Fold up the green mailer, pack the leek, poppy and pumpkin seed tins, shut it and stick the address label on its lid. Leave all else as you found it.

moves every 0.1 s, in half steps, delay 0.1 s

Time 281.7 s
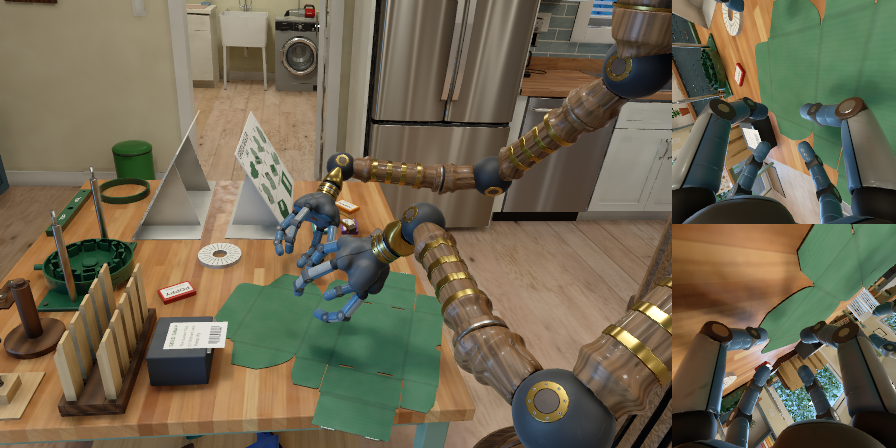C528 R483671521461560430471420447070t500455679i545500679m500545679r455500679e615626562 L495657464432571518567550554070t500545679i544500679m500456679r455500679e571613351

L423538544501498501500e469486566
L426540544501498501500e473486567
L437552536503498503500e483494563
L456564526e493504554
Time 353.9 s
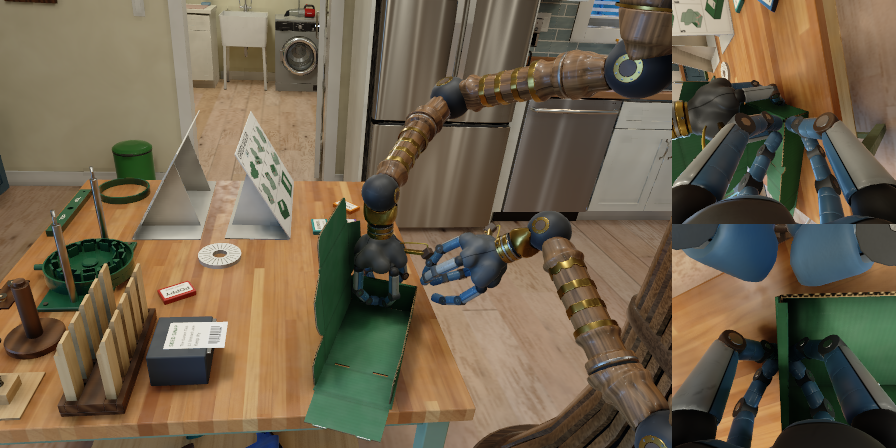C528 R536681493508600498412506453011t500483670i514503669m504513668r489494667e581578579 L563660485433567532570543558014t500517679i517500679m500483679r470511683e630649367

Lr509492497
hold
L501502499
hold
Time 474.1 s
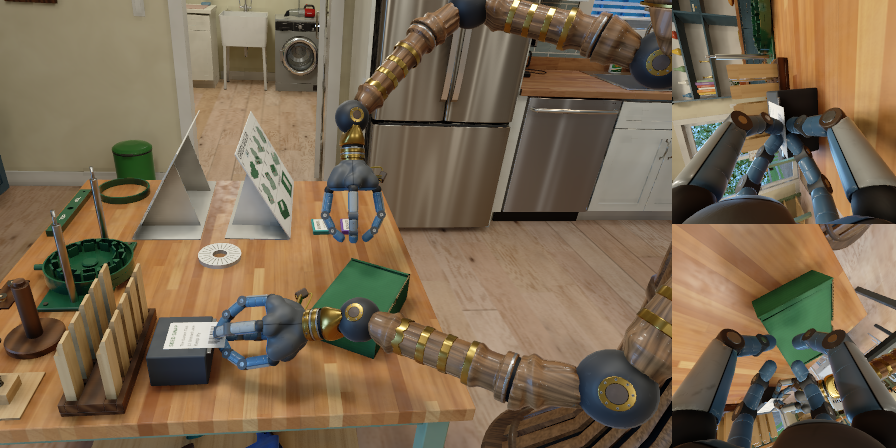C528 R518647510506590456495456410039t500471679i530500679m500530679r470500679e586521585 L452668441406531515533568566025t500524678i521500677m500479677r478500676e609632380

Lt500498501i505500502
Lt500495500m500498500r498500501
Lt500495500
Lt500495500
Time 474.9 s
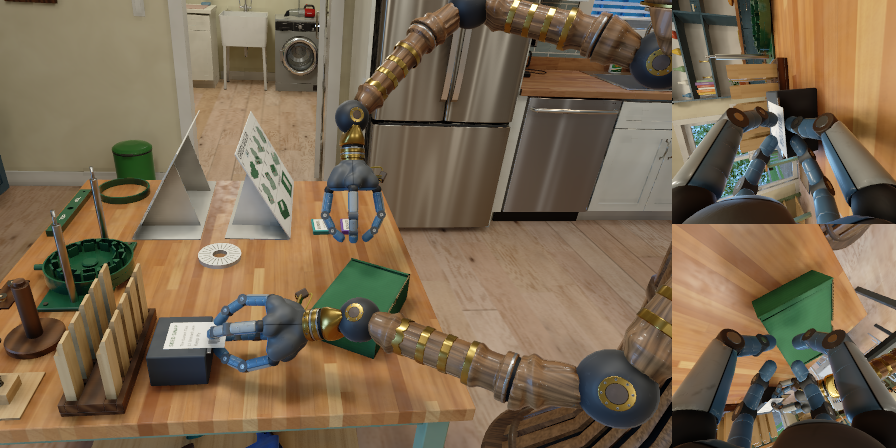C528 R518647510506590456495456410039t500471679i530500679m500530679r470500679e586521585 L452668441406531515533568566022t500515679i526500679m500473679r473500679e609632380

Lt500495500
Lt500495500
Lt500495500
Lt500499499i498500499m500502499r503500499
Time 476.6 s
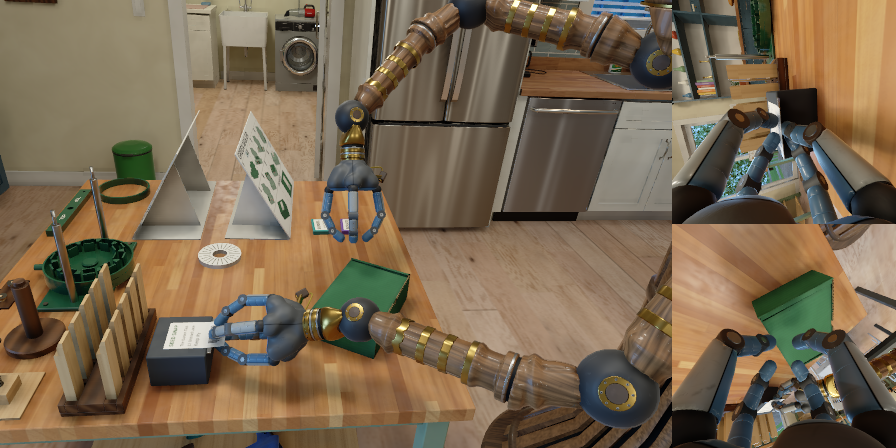C528 R518647510506590456495456410039t500471679i530500679m500530679r470500679e586521585 L452668441406531515533568566006t500506679i524500679m501480679r486500681e609632380

Lt500495497i493500497m499508496r511500494
Lt500492495i488500494m499514493r517500490
Lt500491495
Lt500493496i494501497m499510495r515501492
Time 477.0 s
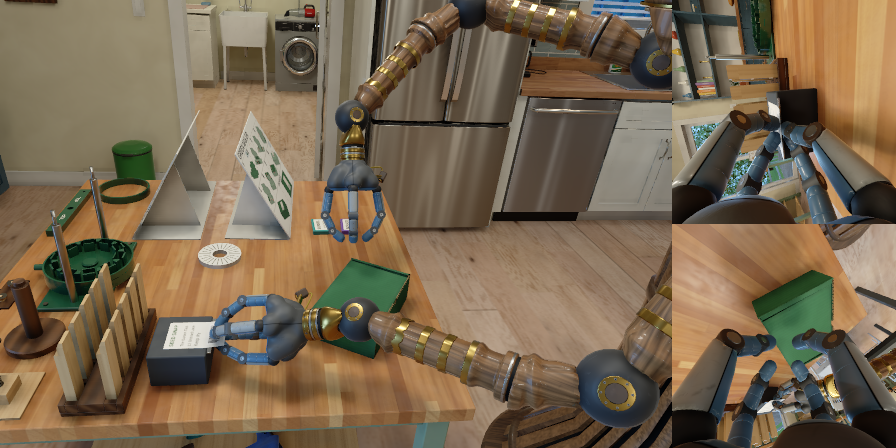C528 R518647510506590456495456410039t500471679i530500679m500530679r470500679e586521585 L452668441406531515533568566002t500505678i519499676m501483678r487499680e609632380

Lt500492495i495502497m498511494r516501491
Lt500491495i494502497m497512494r517501490
Lt500491494i493502497m497512493r518501489
L504494499
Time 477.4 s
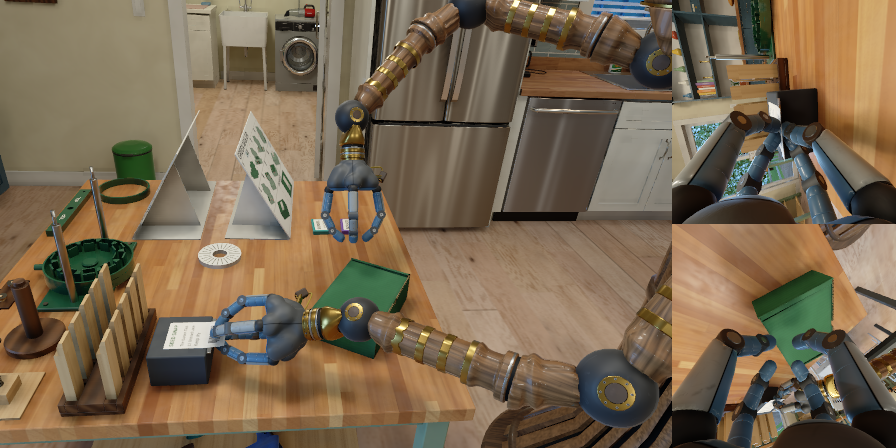C528 R518647510506590456495456410039t500471679i530500679m500530679r470500679e586521585 L452668441406531515533568566001t500504678i518498675m502484678r487499680e609632380

L507474499m497512493e489488483
L511446497
L520418497t500492496i497503498m497507496r516500491
L531402498500502500500t500491495i495504497m497507496r518499490e498480458
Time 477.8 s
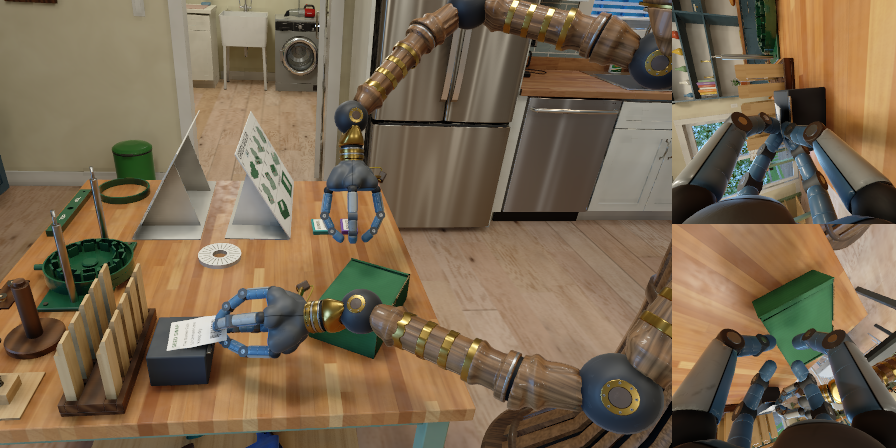C528 R518647510506590456495456410039t500471679i530500679m500530679r470500679e586521585 L453660440406531515533568566000t500505678i516498675m501487676r487500680e608630376

L548414509500506500500e508484456
L563432522500510500500i494504497r518500489e518494461
L579464538500514500500t500491494e533506471
L588488545500516500500i495505497e541514477
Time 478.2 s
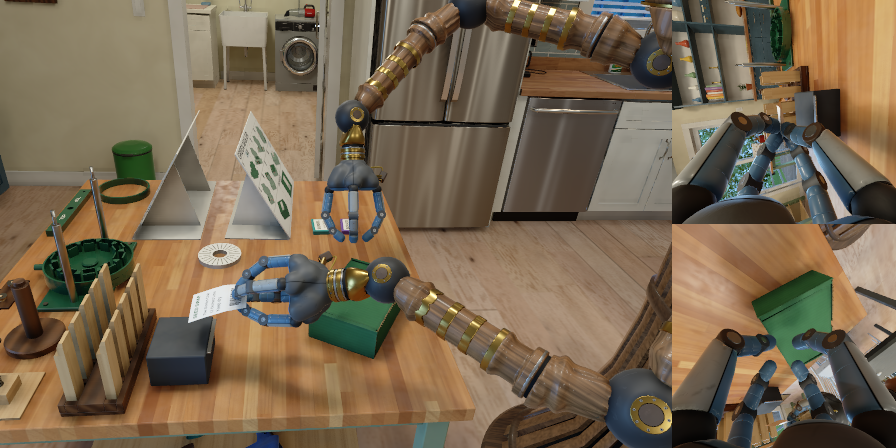C528 R518647510506590456495456410039t500471679i530500679m500530679r470500679e586521585 L467643445407531522537567564000t500504678i516498675m501487676r487499680e614629365

L593500550500518500500t500491495e546514481
L591504551500518500500e543512481
L591504551500518500500e537506481
L593506552500518500500t500491494e534504478
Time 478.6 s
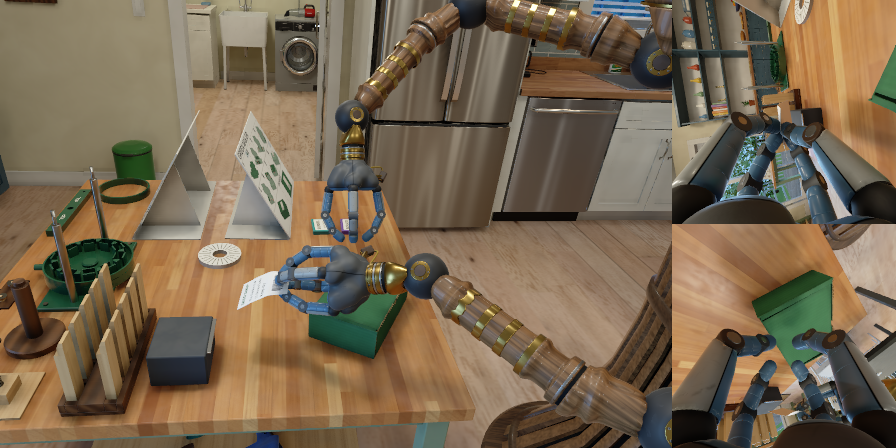C528 R518647510506590456495456410039t500471679i530500679m500530679r470500679e586521585 L484644455410531532544568559000t500504678i516498675m501487676r487499680e623632362

L593506552500520500500
L593506552500520500500
L593506552500520500500
L593506552501518499500t500490494i496506498m497507497e517494478
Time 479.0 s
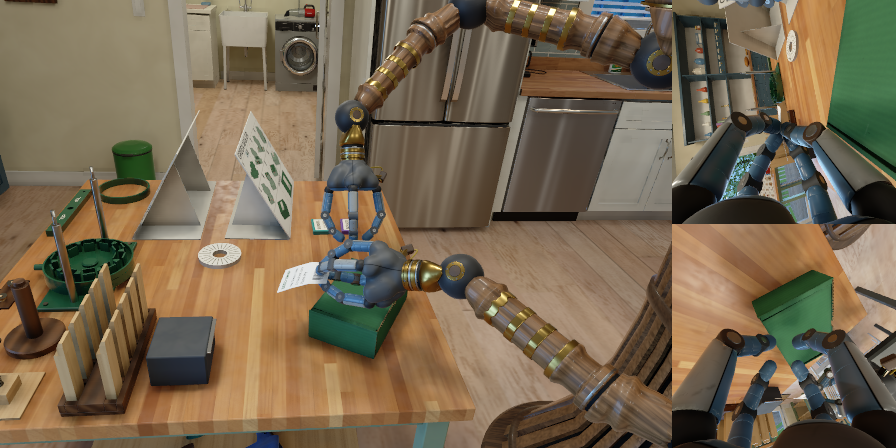C528 R518647510506590456495456410039t500471679i530500679m500530679r470500679e586522585 L504645466415530544551568553000t500504678i516498675m501487676r487499680e632633358

L593506550500518497500e513490476
L593506550499520499500e513492479
L593506552500520500500e510492482
L586506548500518500500
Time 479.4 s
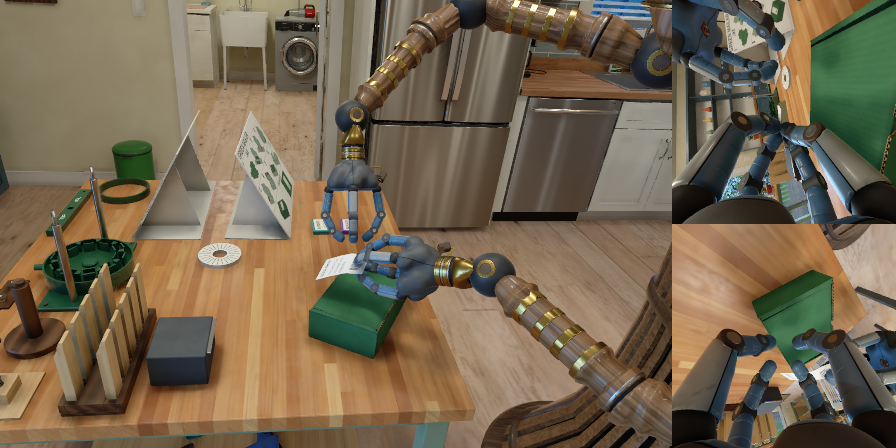C528 R518647510506590456495456410039t500471679i530500679m500530679r470500679e586522585 L524646477422531554558568545000t500504678i516498675m501487676r487499680e638633353

L555502531
hold
L504502501i498507499m497503498r516501491
L503502500500502500500t500492495i501506500m497501499r513501492
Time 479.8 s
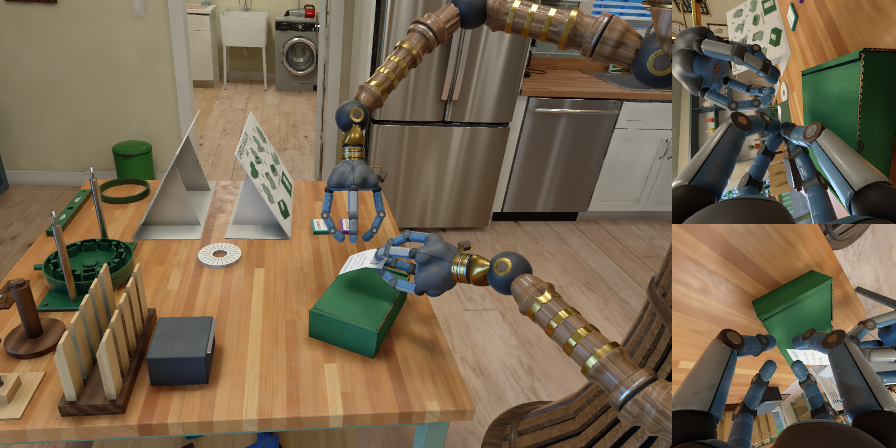C528 R518647510506590456495456410039t500471679i530500679m500530679r470500679e586522585 L534646483425531559561568542000t500504678i516498675m501487676r487499680e640632352

L503500500500502500500
hold
R503498497501498501500 L503502500i499506500
R503502483510490504500e486498474 L504528499
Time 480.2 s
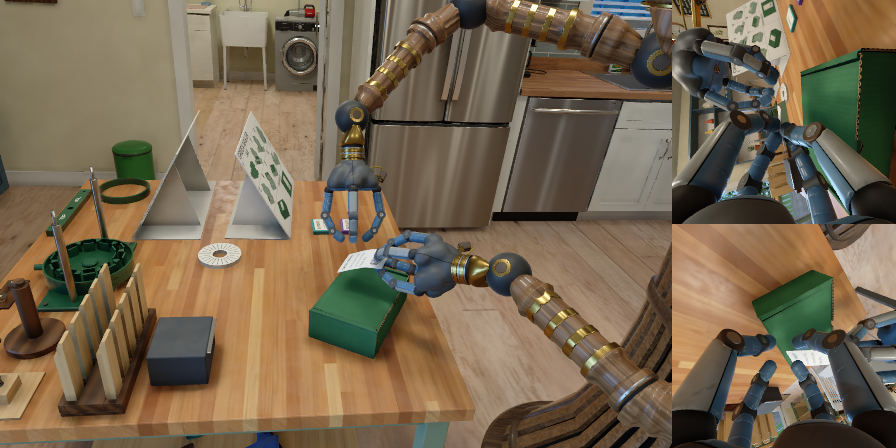C528 R518647510506590456496457410039t500471679i530500679m500530679r470500679e586521585 L534647483426531560561568541000t500504678i519500676m501486676r486500680e639632351

R502504465520482506500e477494453 L506552497
R504506455525480509500e470494440 L510556493t501492495i496503498
R504506455527478510500e470492434 L514548492t500495497i495502498
R502504456525478509500e471496433 L511528495r514501493
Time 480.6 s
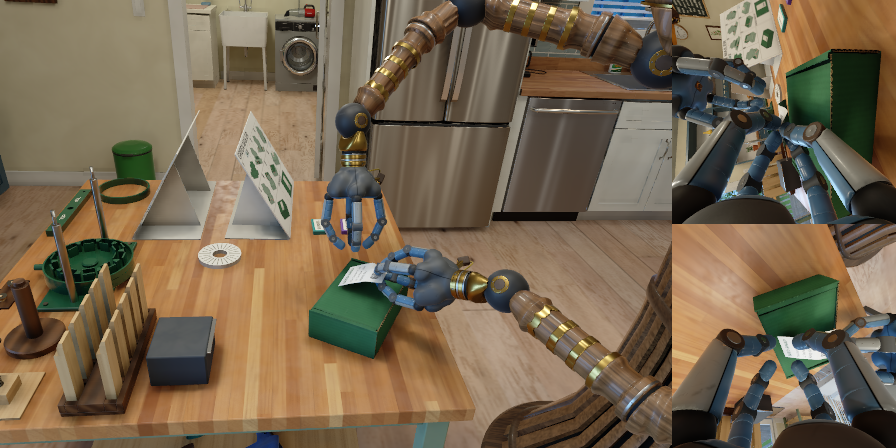C528 R518649503506595470509470405040t500471679i530500679m500530679r470500679e582520577 L535657482426531560561568541000t500504677i520501677m501486676r487499680e644634353

R504504458525478509500e474502436
R504506458525478509500e476506435
R502510459525478509500e476514435 Lm498502499
R505530462522482509500e477536444 Li495502497
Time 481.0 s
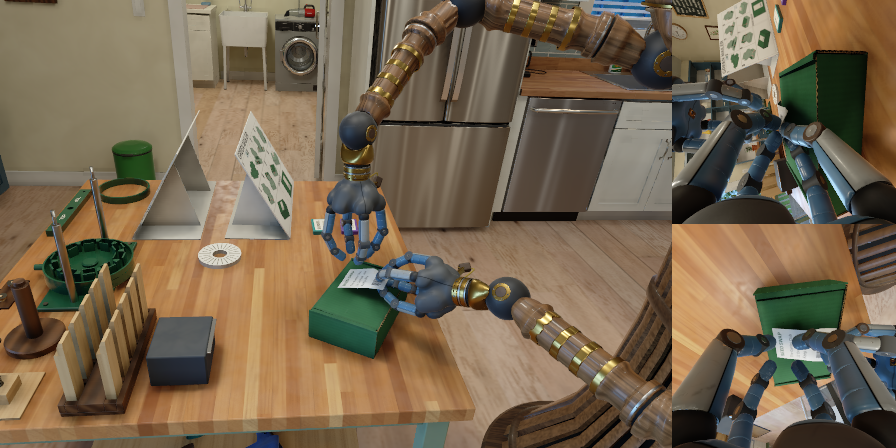C528 R518650495503599489527489404040t500471679i530500679m500530679r470500679e577519564 L536659482426531560561568541000t500504677i520501677m501486676r487499680e646635353

R508552470518486507500e481562463
R509558486510492504500e488568484
R507548496e493556496
R504534501e494538494
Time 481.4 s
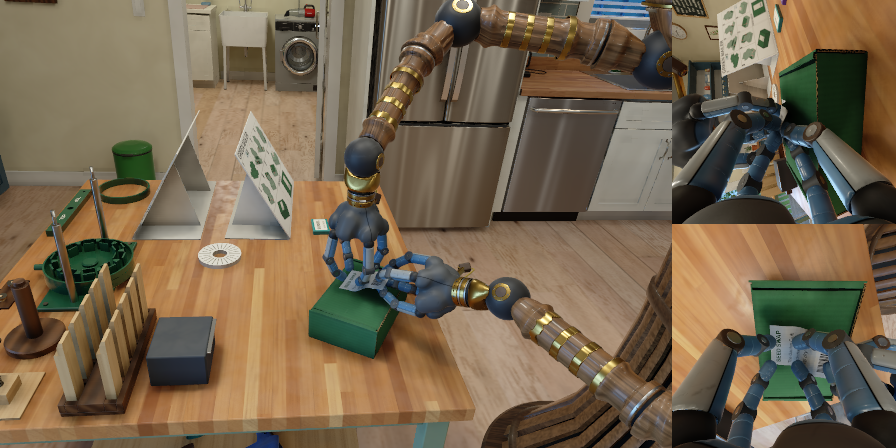C528 R519661490500600500536500407039t500471679i530500679m500530679r470500679e573529556 L536659481426531560561568541000t500504677i520501676m501485676r487499680e646635353

R504524501
R507518499t500499500m502502501 Lt500494497i493502497m498503499r515501492
Ri501501501m502502501 Li495501497m498502499r514501492
Rm502503501
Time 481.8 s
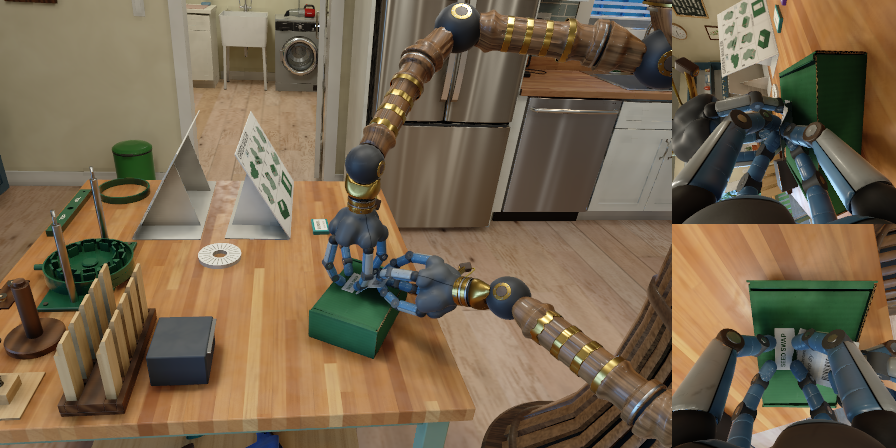C528 R519663490499600501536501407037t500471678i529499678m499528678r470500678e573532555 L536659482426531560561568541000t500504678i519501676m501485677r487499680e646634353

Lt500495497
Rt500498501i502501501 Lt500496498i496501498m498502499r511501494
Rt500498502m503504502 Lt500499499i499501499m499501499r504500498
Ri502502502m503505502r499500502 Lt500501500i501500500m500499500r499500500
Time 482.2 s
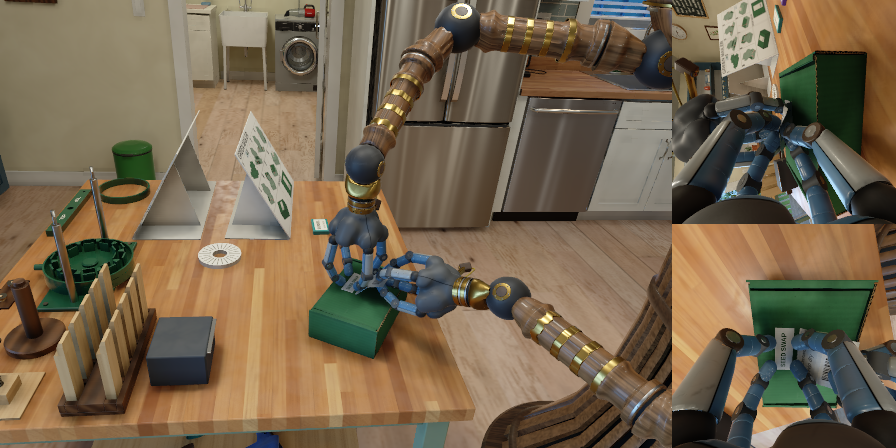C528 R518663490499600501535501407037t500471678i529499678m499528678r471500678e573532555 L536659482426531560561568541000t500504678i520501676m502484677r486499680e646634353

Lt500502500i501500500r499500500
Rt500497502i503502502m503505502 Lt500502500i502500500m499498500r499500499
Rm503506502 Lt500503500i502500500m499497500r499500499
Rm503506502 Lt500509501i506500501m499493501r495500499
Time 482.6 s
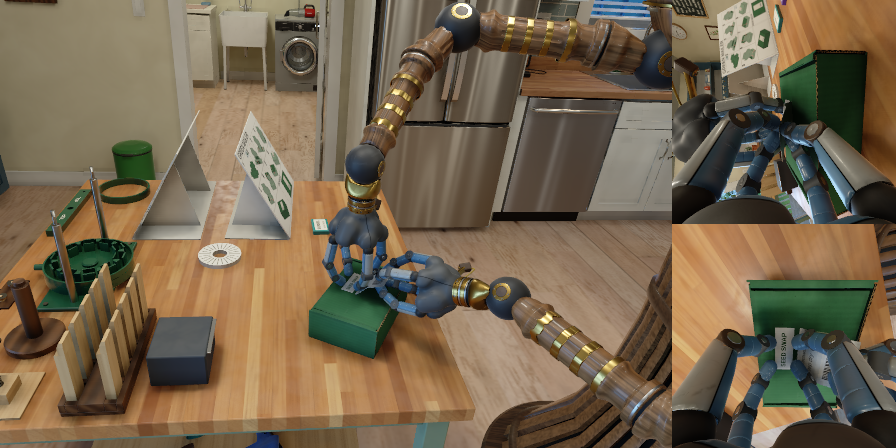C528 R518663490498600501535501406037t500471679i529500679m500528678r471500679e573532555 L536659482426531560561568541003t500505677i522501676m501483677r483499680e646634353

Lt500519501i510500501m499491501r494501499
Rm503506502r498500501 Lt500521502i508500502m499493502
Rt500496501i504502501m501505502 Lt500518501i504499501m499497501
Rr497500501 Lt500509502i500499501m499500501r498501500
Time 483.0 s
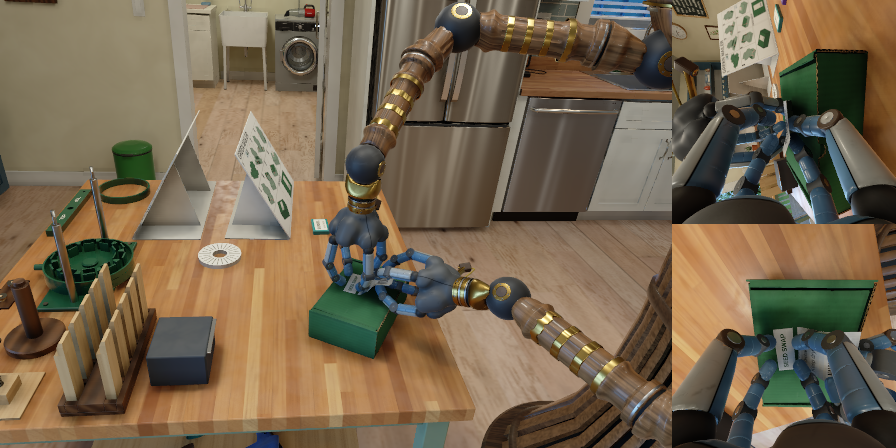C528 R518663490498600501536501407041t500471679i529500679m503531679r471499679e573532555 L536659481426531560561568541027t500522677i530501678m501475678r480499679e646634353

Rm498503502 Li494499501m500504501
Rt500497502m497503502r497501502 Lt500499500i497500499m500504498r504500498
Rm496503502 Lt500491496i485500492m500516491r517500491
Ri504502502m495503502r497502502 Lt500482490i474500483m500527482r529501481
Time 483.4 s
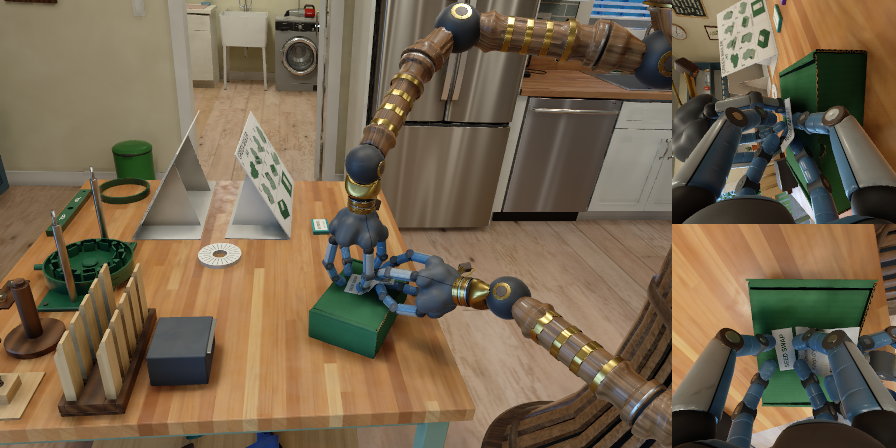C528 R519663489499600500536501407041t500470679i530500679m504531679r471499679e573532555 L536659481426531560561568541027t500525677i526500678m500478678r481499678e646634353

Lt500482489i475500484m500524484r528501481
Rm495503502 L506498500t500489493i491500494m498506496r523504485
Ri503500502m495502502 L511496497t500489494i491498495m500510494r526506483
Rr496502502 L514496497t500487493i488497493m500514491r529506480
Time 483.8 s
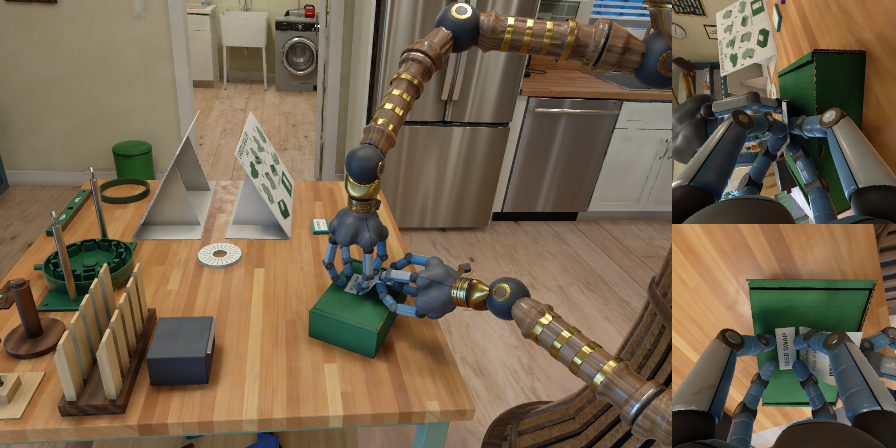C528 R519663489499600501536501407041t500470679i531502679m501531679r471499679e573532555 L536660481426531559561568541005t500518674i511503669m500493669r485496675e646635353

Ri502499501r496503501 L514496497t500486492i485497491m499518488r532506477
Ri502498501 L516494499i485497490m499518487
Ri501498501 L517494497t500487493i485497491m499517488r531505478
Ri500497500m497502501 L516494496t500489494i487497492m499515489r528505481
